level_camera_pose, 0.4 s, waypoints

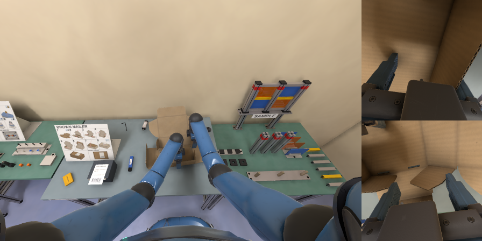R 83 785 506, 0 100 4, -14 -4 99, 87. L -19 851 389, 2 100 -10, 14 -10 -99, 86. Base. Camera 870, 0 75 66, 100 0 0
R521696376500600504486496599087 L495713347502600490514490401086 B500500500

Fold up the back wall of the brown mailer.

R522698368500600500486500599086 L495717348502599486514486402089
